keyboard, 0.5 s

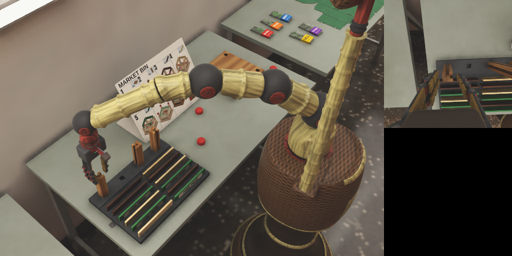R -351 1321 957, 0 100 0, 64 0 77, 50. Base. Camera 2306, 0 75 67, 100 0 0

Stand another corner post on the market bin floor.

> f38
